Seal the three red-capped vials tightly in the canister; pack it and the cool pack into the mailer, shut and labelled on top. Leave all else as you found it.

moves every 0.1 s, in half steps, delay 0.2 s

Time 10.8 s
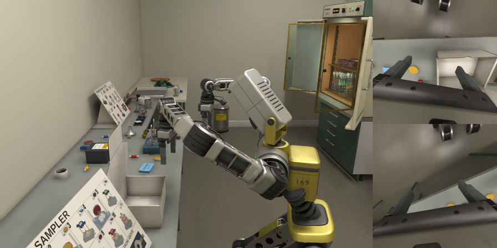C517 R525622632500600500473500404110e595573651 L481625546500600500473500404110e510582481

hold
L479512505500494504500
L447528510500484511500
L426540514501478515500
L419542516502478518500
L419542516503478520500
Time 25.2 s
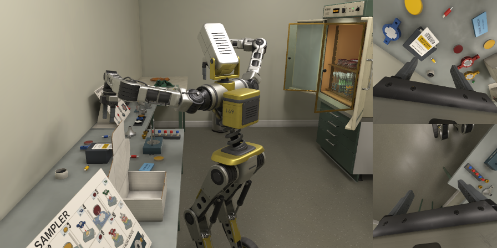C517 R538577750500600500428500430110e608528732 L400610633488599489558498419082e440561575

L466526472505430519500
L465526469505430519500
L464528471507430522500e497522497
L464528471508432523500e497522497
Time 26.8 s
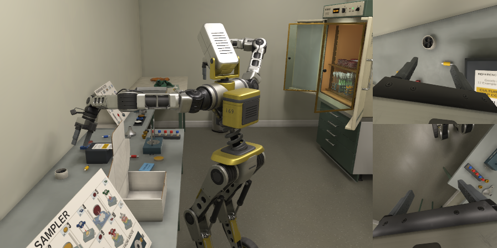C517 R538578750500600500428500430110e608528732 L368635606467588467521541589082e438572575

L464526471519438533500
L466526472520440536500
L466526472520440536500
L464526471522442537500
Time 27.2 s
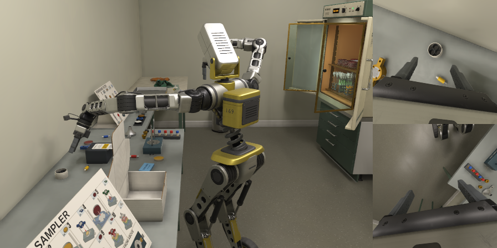C517 R538578750500600500428500430110e608528732 L360640600462584462469527591082e436575578

L466524472521446534500
L481516484513466522500
L493506495505488508500
hold
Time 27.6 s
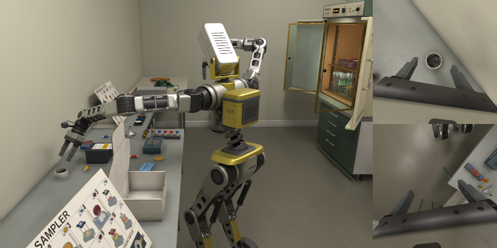C517 R538578750500600500428500430110e608528732 L353646594457580458431502573082e435578581

hold
L493534491
L485568483
L483578483
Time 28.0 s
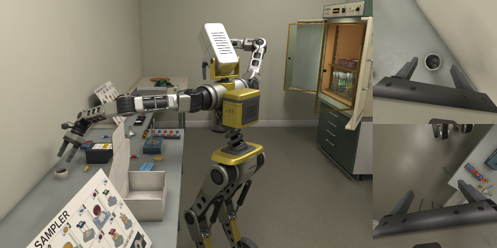C517 R538578750500600500428500430110e608528732 L352647594457580458430500571082e435579582

L486566486
L491546490
L494530493
L497514497
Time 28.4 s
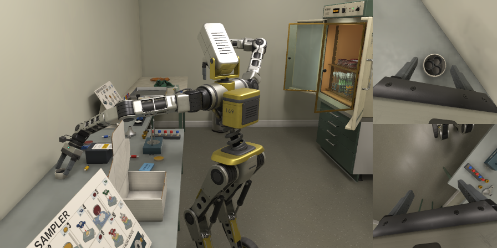C517 R538578750500600500428500430110e608528732 L349662590457580457430500571082e433586588

L499504497
hold
hold
L499500502500500500469
hold
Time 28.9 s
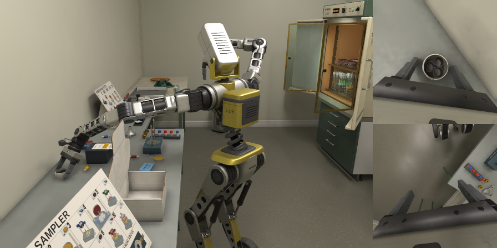C517 R538578750500600500428500430110e608528732 L349665589457580458430500571082e433589590

L500500500
hold
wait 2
R530484462491512507472 L505468504
R562468423479524515500 L512434513
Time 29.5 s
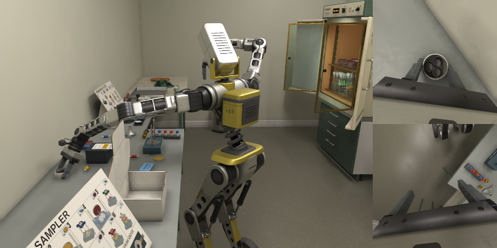C517 R538578750500600500428500430110e608528732 L349665589457580458430500571057e433589590

R576462403471532521500 L524412531500502500500e507448460
R568466402466536521500 L531414553501506498500e508454469
R549478405458540520500 L535438582502514494500e502466490
R534490408450544519500 L537462604503522493500e496476511
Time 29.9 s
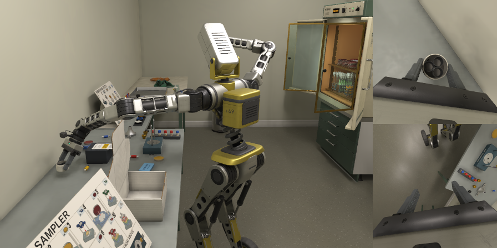C517 R548572737489599488420484443082e623535729 L351653593456580458431500572057e434582584

R508506424444544517500 L542476619503526493500
R483520440441544514500 L546480621503528493500
R460534454438540510500 L551482616503530493500
R447542465436536510500 L557482612503530493500
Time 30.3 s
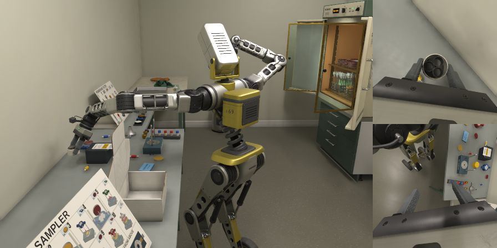C517 R556570718468587463411458480082e637555730 L359643614455582466442501581057e434576585

R432550476435534507500 L565482609503530493500
R420556486434530504500 L568482606502530494500e497484525
R413562498440524500500e476578508 L573480599504530495500e498480527
R410564510446518501500e466566510 L577480594504530495500e497480529
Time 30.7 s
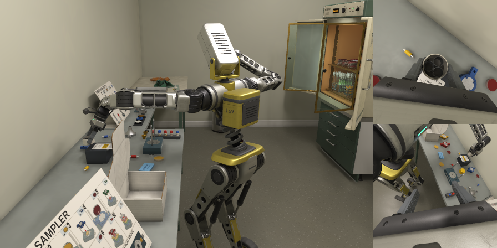C517 R547577710451564441414453521082e633584739 L370639635453585476459502591057e433574590

R408564522452514501500e447580514 L580482591501530496500
R404564527458512499500 L582480592503532499500
R404566532464508499500 L587480592503532499500
R405566536467506498500 L590478589503532499500
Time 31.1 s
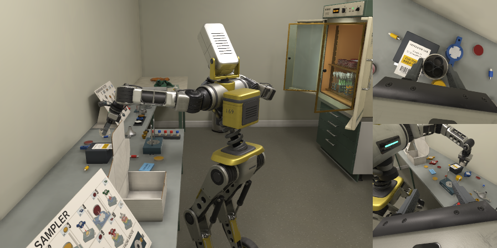C517 R526592711439532427421471554082e625602742 L388635659451587491483501599057e432570596

R405568540470506499500 L592478585503532499500e503480548
R405568540473506498500 L594478584504532501500
R406566543473504498500 L597480581503532503500
R411564543475502499500 L599480577503530503500
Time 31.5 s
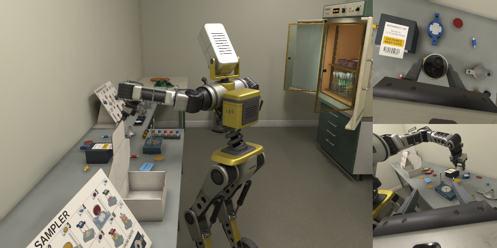C517 R505606718436513424423488563082e606620742 L408630679451587504508500600057e432567606

R442542527486502499500 L603480572503530503500e514482563
R480518512 L607478567503530503500e519476563
L610476560502530505500
R503502503500502500500 L611478556502530505500
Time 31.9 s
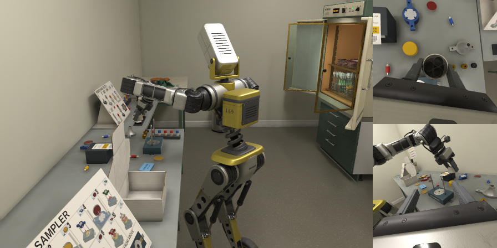C517 R487617724436500423423500564082e588629739 L429626695451585517530498595057e434563619

L613480550503530508500
R499500502 L618480544503528508500
L620480538503526508500e545476571
L614482531502524507500
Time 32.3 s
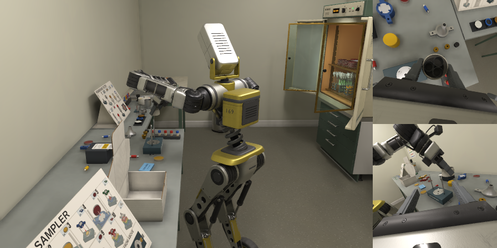C517 R487618725435500424424500565082e589629739 L453621708452583530551498586057e440559633

L574488520500516504500
L528496506
hold
hold
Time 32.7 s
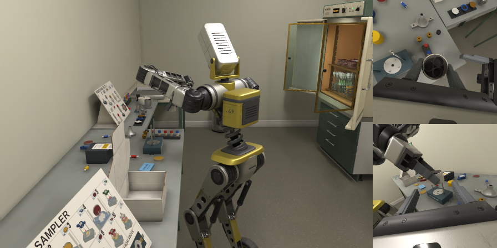C517 R487618725435500424424500565082e588629739 L476617714454580539565501576057e449555647

R479496472
R456492447
R450494440
R457498451
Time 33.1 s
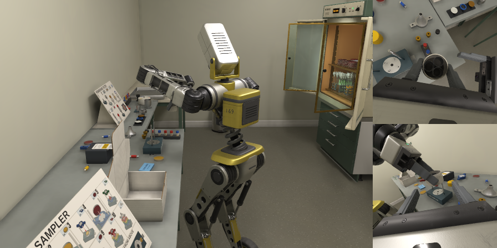C517 R486618723435500424424500565082e587629739 L476617715454580539565500576057e449555647

R469498464
R481498478
R491500490
hold
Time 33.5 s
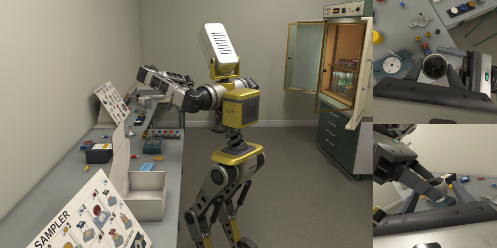C517 R476617712435500424424500565082e581631737 L476617715454580539565500576057e449555647

hold
R500500500500500500460
R500500500500500500460
R500500500500500500460
R501500498500500500460
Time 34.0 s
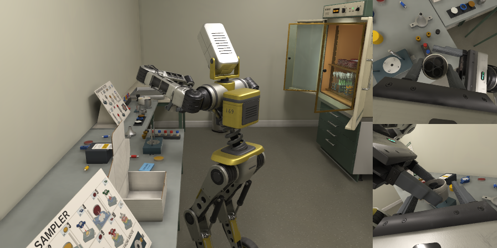C517 R475617711435500424424500565082e580631736 L476617715454580539565500576057e449555647

R501500498500500500490
R500500500500500500490
R500500500500500500490
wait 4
L499500502502500501523
hold
hold
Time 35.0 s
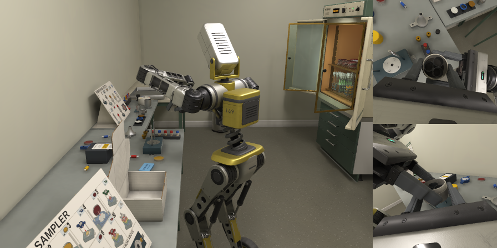C517 R475617711435500424424500565057e580631736 L476617714454580539565500576057e449555647

hold
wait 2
L501500498500500500471
hold
hold
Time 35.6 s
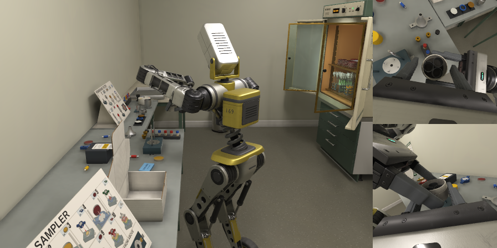C517 R475617711435500424424500565057e580631736 L476617715454579539565500576080e449555647

hold
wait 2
R500500500500500500510
R500500500500500500509
hold
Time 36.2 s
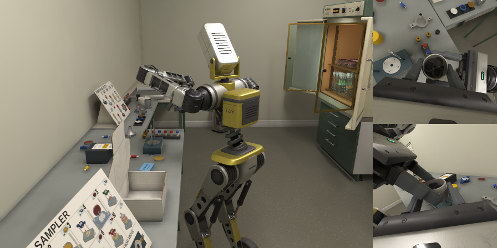C517 R475617711435500424424500565058e580631736 L476617714454579539565500576057e449555647

hold
R500502500
R500508500
R500510500
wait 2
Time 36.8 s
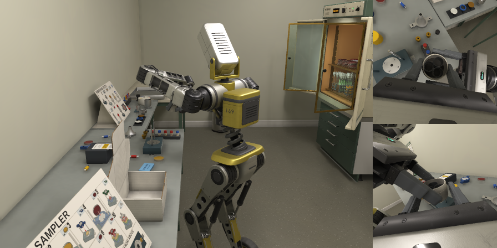C517 R475617711435500424424500565066e580631736 L476617714454579539565500576057e449555647

R501498498500500500460
R500498500500500500460
R500500500500500500490
R500500500500500500490
